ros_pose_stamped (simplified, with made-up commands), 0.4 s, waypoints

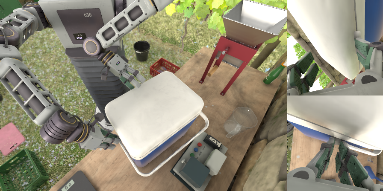R 668 157 255, -6 48 -88, 81 53 24, 14. L 454 269 358, 43 69 -58, -53 -32 -78, 95. Camera 851 296 840, -57 0 -82, 4 100 -3
right_pose: {position: {x: 0.6681, y: 0.1574, z: 0.2546}, orientation: {x: -0.438, y: -0.864, z: -0.206, w: 0.136}}
right_gripper: {position: 0.0144}
left_pose: {position: {x: 0.4538, y: 0.2693, z: 0.3582}, orientation: {x: -0.811, y: 0.364, z: -0.063, w: 0.453}}
left_gripper: {position: 0.0950}

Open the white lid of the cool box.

right_pose: {position: {x: 0.6652, y: 0.1592, z: 0.2378}, orientation: {x: -0.439, y: -0.868, z: -0.191, w: 0.133}}
right_gripper: {position: 0.0138}
left_pose: {position: {x: 0.4496, y: 0.2681, z: 0.3563}, orientation: {x: -0.807, y: 0.359, z: -0.079, w: 0.463}}
left_gripper: {position: 0.0890}
